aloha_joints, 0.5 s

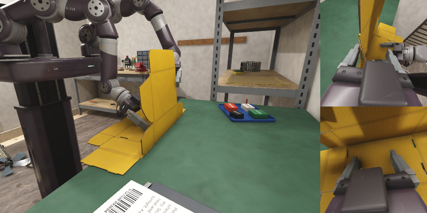R joints -39 66 16 103 34 -59 3, 490 21 881, 82 5 -57, 5 -100 0, 94. L joints 14 48 20 87 -102 -63 27, 521 103 1019, 23 -84 -49, -97 -25 -1, 78. Torso joints 805. Base. Camera 796 -506 1126, -43 85 -29, 90 44 -2
[0.241, 0.841, 0.352, 1.518, -1.784, -1.098, 0.472, 0.83, -0.677, 1.145, 0.286, 1.799, 0.589, -1.034, 0.061, 1.00, 0.805, 0.000, 0.000, 0.000]

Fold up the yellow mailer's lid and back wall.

[0.214, 1.011, 0.240, 1.342, -1.745, -1.146, 0.937, 0.82, -0.670, 1.159, 0.284, 1.788, 0.583, -1.008, 0.055, 1.00, 0.804, 0.000, 0.000, 0.000]
